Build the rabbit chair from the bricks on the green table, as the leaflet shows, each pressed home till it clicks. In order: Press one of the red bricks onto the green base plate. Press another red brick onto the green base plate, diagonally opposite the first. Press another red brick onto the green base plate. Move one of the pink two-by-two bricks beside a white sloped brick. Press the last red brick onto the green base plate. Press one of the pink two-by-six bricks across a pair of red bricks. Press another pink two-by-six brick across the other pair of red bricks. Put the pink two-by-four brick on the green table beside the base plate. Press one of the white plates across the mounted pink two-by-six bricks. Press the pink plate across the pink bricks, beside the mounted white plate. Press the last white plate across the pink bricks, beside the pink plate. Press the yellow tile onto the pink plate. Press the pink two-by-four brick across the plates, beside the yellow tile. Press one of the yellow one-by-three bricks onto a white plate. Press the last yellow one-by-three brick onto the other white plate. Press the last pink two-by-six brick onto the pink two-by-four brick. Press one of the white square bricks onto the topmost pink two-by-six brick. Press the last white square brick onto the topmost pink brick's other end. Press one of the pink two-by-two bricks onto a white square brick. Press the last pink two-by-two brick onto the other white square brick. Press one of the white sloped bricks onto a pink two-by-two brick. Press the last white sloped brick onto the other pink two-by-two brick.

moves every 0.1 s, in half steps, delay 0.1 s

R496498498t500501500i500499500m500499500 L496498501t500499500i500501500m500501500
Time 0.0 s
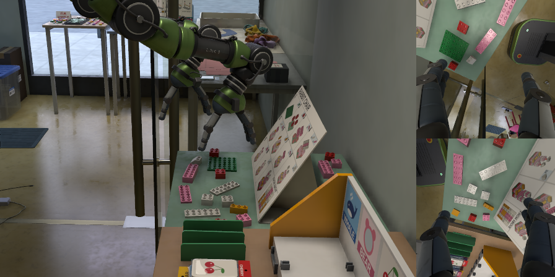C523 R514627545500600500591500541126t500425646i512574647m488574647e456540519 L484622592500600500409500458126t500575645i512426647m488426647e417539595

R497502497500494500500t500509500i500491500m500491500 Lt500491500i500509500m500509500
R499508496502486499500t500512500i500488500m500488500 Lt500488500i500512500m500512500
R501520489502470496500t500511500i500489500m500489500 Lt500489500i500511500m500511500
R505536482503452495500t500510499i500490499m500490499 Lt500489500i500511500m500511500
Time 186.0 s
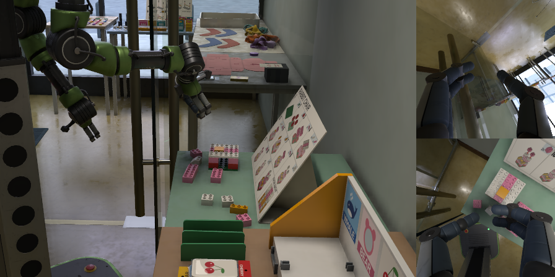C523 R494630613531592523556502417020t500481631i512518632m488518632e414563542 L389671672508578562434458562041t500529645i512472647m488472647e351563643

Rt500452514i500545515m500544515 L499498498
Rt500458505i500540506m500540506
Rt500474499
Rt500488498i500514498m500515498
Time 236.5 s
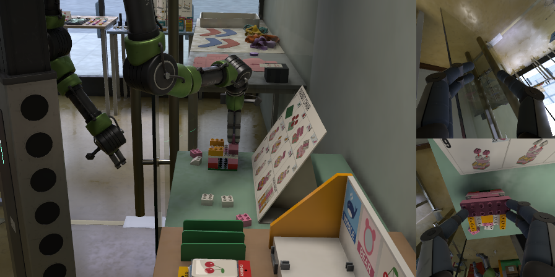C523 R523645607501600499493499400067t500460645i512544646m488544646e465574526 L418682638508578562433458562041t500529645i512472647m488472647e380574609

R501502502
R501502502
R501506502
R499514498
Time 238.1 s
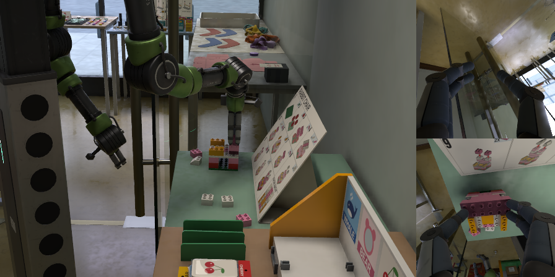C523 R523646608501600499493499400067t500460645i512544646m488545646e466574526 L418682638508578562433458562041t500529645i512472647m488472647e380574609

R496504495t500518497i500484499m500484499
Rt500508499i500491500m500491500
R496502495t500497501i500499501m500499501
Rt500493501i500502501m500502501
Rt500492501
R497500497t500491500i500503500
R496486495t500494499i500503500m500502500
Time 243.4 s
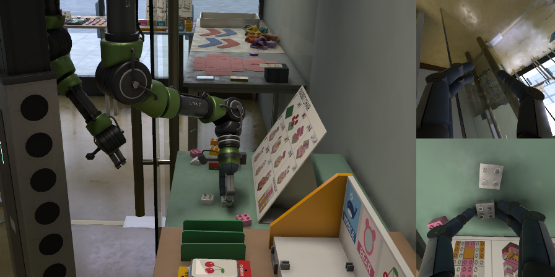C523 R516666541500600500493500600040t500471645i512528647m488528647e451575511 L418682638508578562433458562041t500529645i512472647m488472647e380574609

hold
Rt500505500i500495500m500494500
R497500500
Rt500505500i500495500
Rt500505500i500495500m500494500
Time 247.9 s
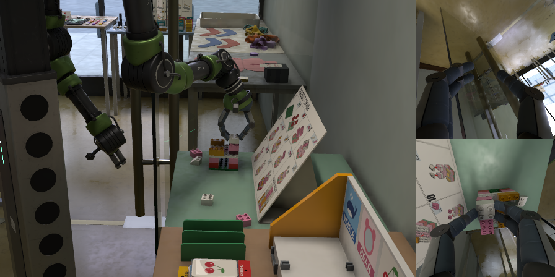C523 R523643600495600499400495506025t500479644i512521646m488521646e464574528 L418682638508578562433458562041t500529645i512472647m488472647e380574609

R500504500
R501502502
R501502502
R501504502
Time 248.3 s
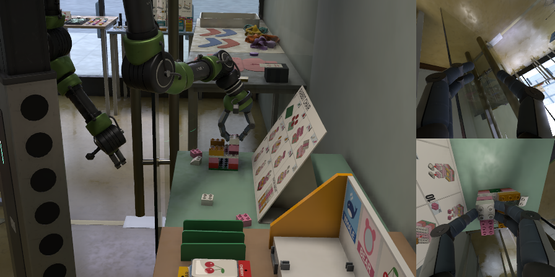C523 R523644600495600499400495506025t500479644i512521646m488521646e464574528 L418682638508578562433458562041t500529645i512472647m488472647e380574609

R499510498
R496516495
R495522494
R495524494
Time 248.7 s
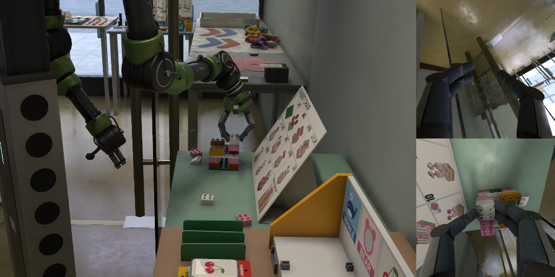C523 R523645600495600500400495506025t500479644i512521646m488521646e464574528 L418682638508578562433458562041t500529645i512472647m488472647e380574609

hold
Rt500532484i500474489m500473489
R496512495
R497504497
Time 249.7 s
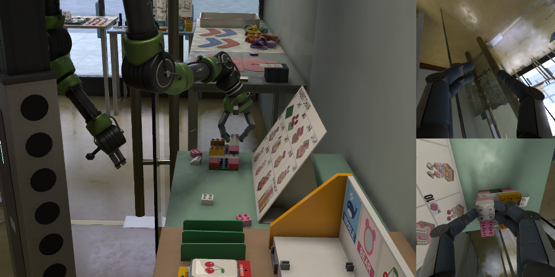C523 R523645600495600500400495506027t500478644i512522646m488522647e464574528 L418682638508578562433458562041t500529645i512472647m488472647e380574609

Rt500499500i500501500m500501500
Rt500498500i500502500m500502500
R497500497m500502500
R497496497t500499500i500501500
R497482497
R498468494
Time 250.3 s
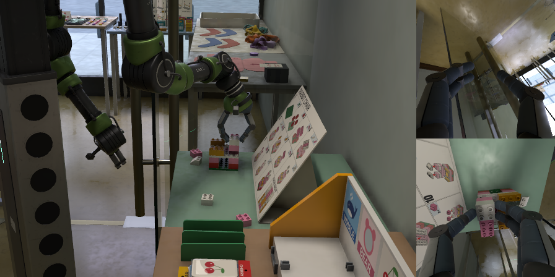C523 R523645600495600499400495506031t500476644i512524646m488524647e464574528 L418682638508578562433458562041t500529645i512472647m488472647e380574609

R493460480500500497500
R487464458500502494500t500498500i500503500m500503500
R477484422t500497501
R466506392500504494500t500497501i500503500m500503500
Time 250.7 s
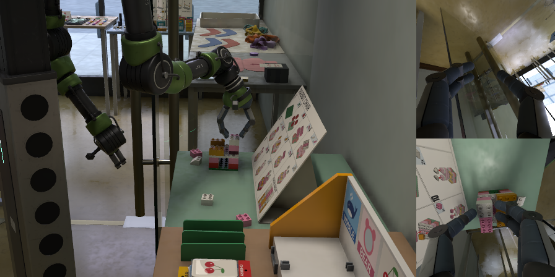C523 R522640597496600499400496506032t500475644i512524646m488524647e462574525 L418682638508578562433458562041t500529645i512472647m488472647e380574609

R456530371500504494500t500497501i500502500m500502500
R449544361
R447552361500504497500
R444558360
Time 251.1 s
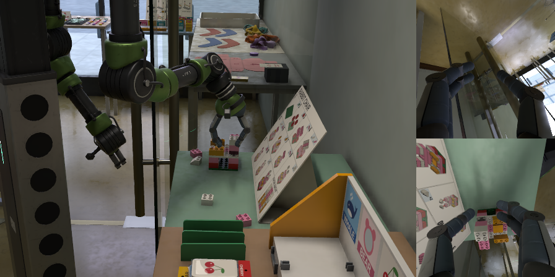C523 R515644576499600500400499508039t500472645i512527646m488527647e449574504 L418682638508578562433458562041t500529645i512472647m488472647e380574609

R444560363500504497500
R445562365499504498500
R450560379500504500500
R457558397500504500500
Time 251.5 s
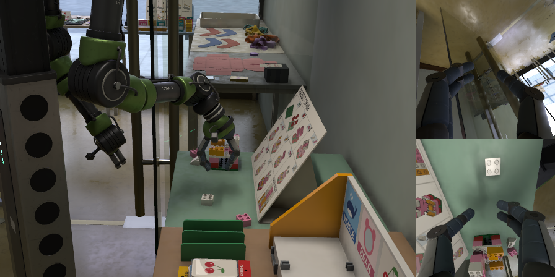C523 R506653554500600500400500510039t500471645i512528646m488528647e437570491 L418682638508578562433458562041t500529645i512472647m488472647e380574609

R469550429
R481540458
R491526481
hold
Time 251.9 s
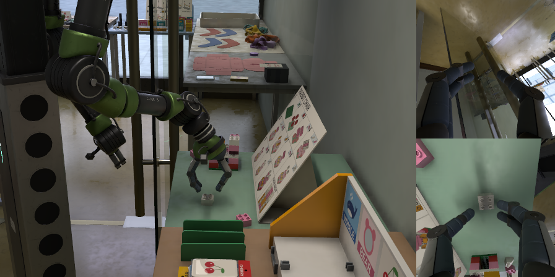C523 R502660543500600500401500511039t500471645i512528646m488528647e431568488 L418682638508578562433458562041t500529645i512472647m488472647e380574609

hold
hold
hold
R500510500
R500518500
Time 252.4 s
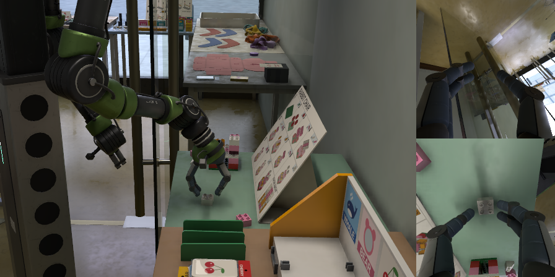C523 R501662543500600500401500511039t500471645i512528646m488528647e431568488 L418682638508578562433458562041t500529645i512472647m488472647e380574609

R500524500
R500522500
R500518500
hold
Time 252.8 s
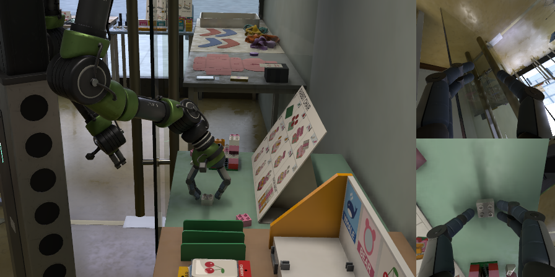C523 R502665543500600500401500511039t500471645i512528646m488528647e432569489 L418682638508578562433458562041t500529645i512472647m488472647e380574609

R499506498
hold
hold
Rt500503500i500496500m500496500
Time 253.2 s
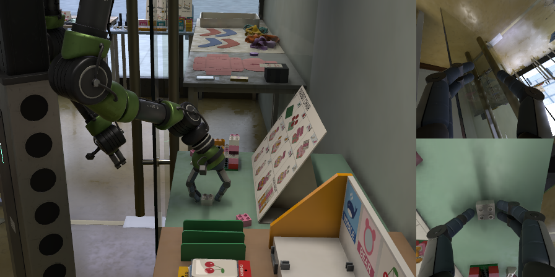C523 R502667542500600500401500511039t500471645i512528646m488528647e433569489 L418682638508578562433458562041t500529645i512472647m488472647e380574609

Rt500504500i500495500m500495500
Rm500495500
Rt500504500i500495500m500495500
Rt500504500i500495500m500495500
Rt500499500i500495500m500495500
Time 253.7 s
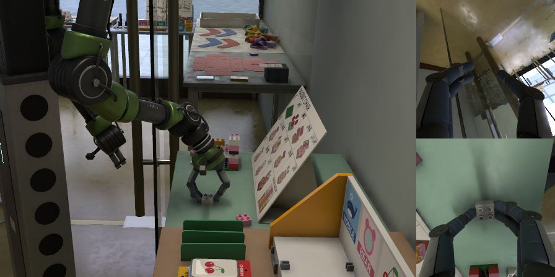C523 R502667542500600500401500511030t500476645i512522647m488522647e433569489 L418682638508578562433458562041t500529645i512472647m488472647e380574609

Rt500506498i500496498m500495498
Rt500520493i500486495m500486495
Rt500532484i500478490m500477490
Rt500534482i500475489m500475488
Rt500533483i500474489m500473488
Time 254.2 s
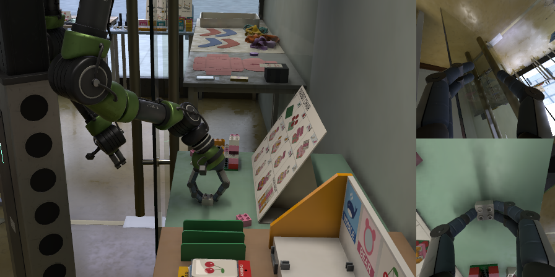C523 R502667542500600500401500511025t500478644i512521646m488521646e433569489 L418682638508578562433458562041t500529645i512472647m488472647e380574609

Rt500531484i500473488
Rt500530485m500472488
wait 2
R498484501
R501466507
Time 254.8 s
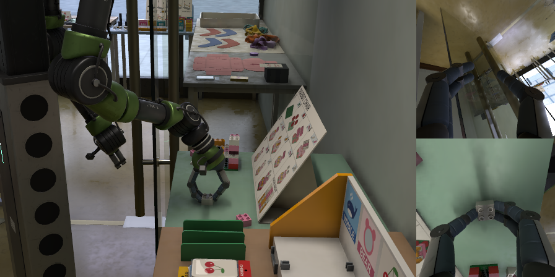C523 R502667542500600500401500511025t500479644i512521646m488521646e433569489 L418682638508578562433458562041t500529645i512472647m488472647e380574609

R508440527
R517422552
R527412585500498500500
R534412611
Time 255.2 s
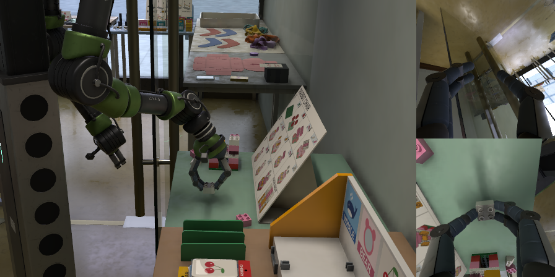C523 R503658547500600500401500512025t500479644i512521646m488521646e433569488 L418682638508578562433458562041t500529645i512472647m488472647e380574609

R540416627
R542420636498498501500
R544426640498496501500
R543432643
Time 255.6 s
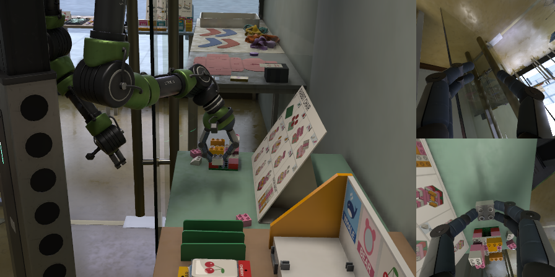C523 R510644567500600500401500510025t500479644i512521646m488521646e444573496 L418682638508578562433458562041t500529645i512472647m488472647e380574609

R543444646501496502500
R543454649
R544474650501496504500
R544492650
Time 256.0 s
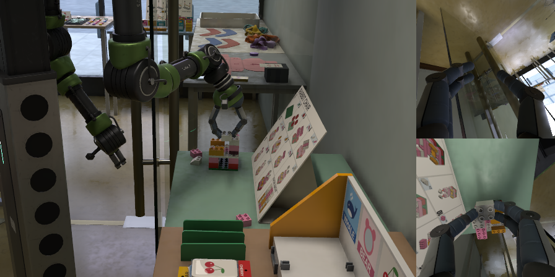C523 R517636591500600500400500508025t500479644i512521646m488521646e456575514 L418682638508578562433458562041t500529645i512472647m488472647e380574609

R540514636501496504500
R531530611501498504500
R519536574
R509536537
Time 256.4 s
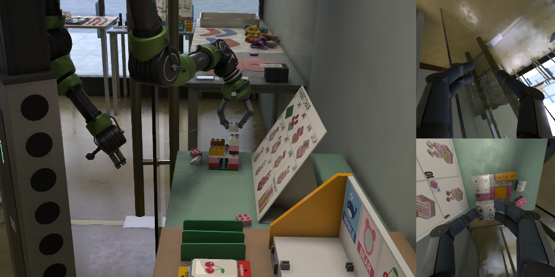C523 R523638612497600499400497507025t500479644i512521646m488521646e467572535 L418682638508578562433458562041t500529645i512472647m488472647e380574609

R503524513
hold
hold
hold
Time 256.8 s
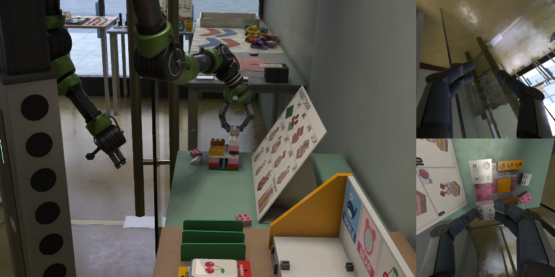C523 R524642615497600500400497507025t500479644i512521646m488521646e469570541 L418682638508578562433458562041t500529645i512472647m488472647e380574609

R499500498
hold
R499502498501500502500
R499504498
R499506496500500503500
R500508497
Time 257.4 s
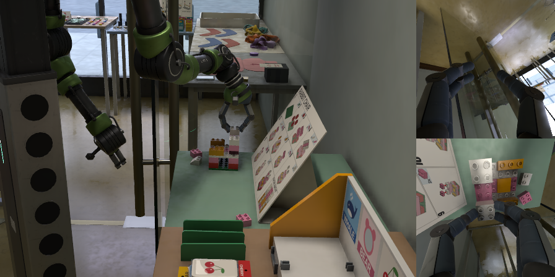C523 R524642615496600500400496507025t500479644i512521646m488521646e469570541 L418682638508578562433458562041t500529645i512472647m488472647e380574609

R499508498
R500506500
R501504502
hold
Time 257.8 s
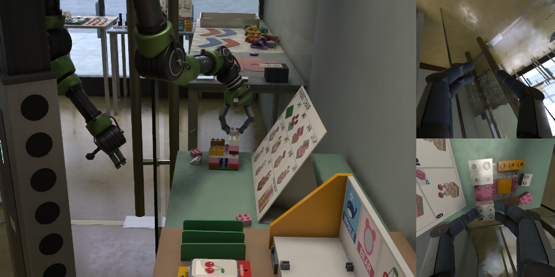C523 R524644615495600500400495507025t500479643i512521646m488521646e470570541 L418682638508578562433458562041t500529645i512472647m488472647e380574609

R501504502t500529486i500472488m500471487
R501504502
R500506500
R497514497
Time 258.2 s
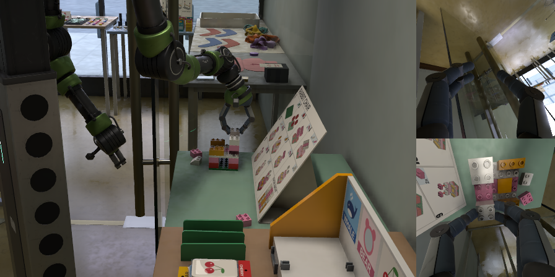C523 R524644616495600500400495507025t500479644i512521646m488521646e470570542 L418682638508578562433458562041t500529645i512472647m488472647e380574609

R495520494
R495524494
R495522494
hold
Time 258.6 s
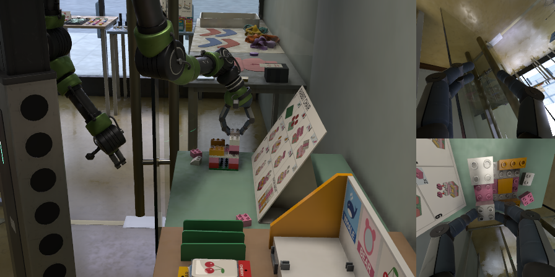C523 R524645616496600500400496507025t500479643i512521646m488521646e470570542 L418682638508578562433458562041t500529645i512472647m488472647e380574609

R498516494t500531484i500474489m500473489
R497508497
R497504497
hold
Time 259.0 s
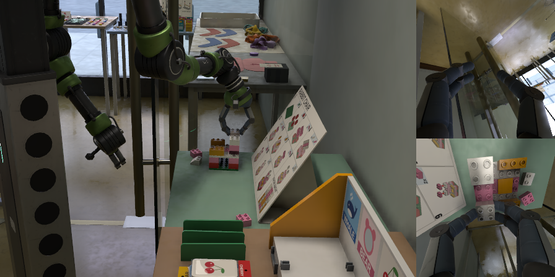C523 R524645616496600500400496507025t500479643i512521646m488521646e470570542 L418682638508578562433458562041t500529645i512472647m488472647e380574609

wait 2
R497502497t500524489i500479492m500479492
Rt500509497i500493498m500493498
R497500497t500499500i500501500m500501500
Rt500498500i500502500m500502500
Rt500498500i500502500m500502500
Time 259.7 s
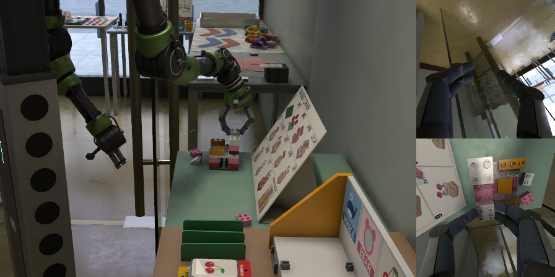C523 R524645616495600500400495507028t500477643i512522646m488522646e470570542 L418682638508578562433458562041t500529645i512472647m488472647e380574609

R497496497
R499478498
R496460501502498499500t500499500i500502500m500502500
R485450510503486497500
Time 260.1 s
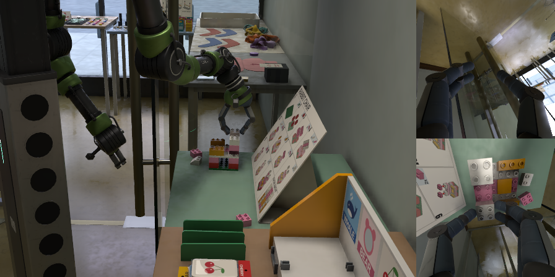C523 R524644615495600500400495507031t500475643i512524646m488523646e470570541 L418682638508578562433458562041t500529645i512472647m488472647e380574609

R466454522506472495500i500503500m500504500
R434486534508452493500t500498501i500503500
R405524541509436492500t500497501
R382566535509434492500t500497501
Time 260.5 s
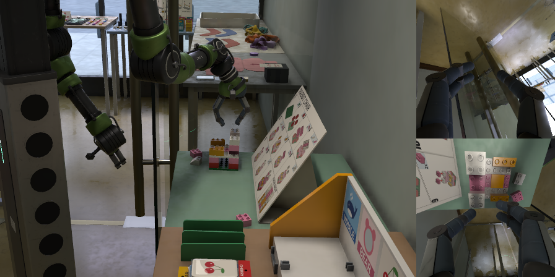C523 R518638619498600502401498490036t500474644i512527646m488527646e467571539 L418682638508578562433458562041t500529645i512472647m488472647e380574609

R375592525506440495500t500498501
R380604509500456497500
R395600499494472500500t500499501
R425584494492486499500
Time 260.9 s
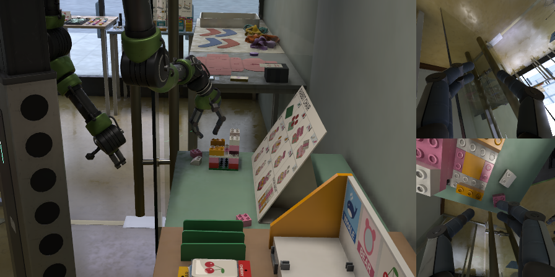C523 R499652624500600503409502460039t500471645i512527646m488528646e461573534 L418682638508578562433458562041t500529645i512472647m488472647e380574609

R455562494
R479536497
hold
R497504497
